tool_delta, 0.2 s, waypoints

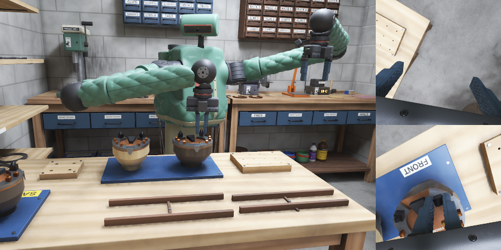R 55 248 934, 0 100 0, 100 0 -4, 16. L 497 57 1061, 0 100 0, 90 0 43, 110. Base. Camera 1198, 1 24 97, 100 -2 0

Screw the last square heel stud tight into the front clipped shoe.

R499500500500500555500 L500500500500500500500 B500500499
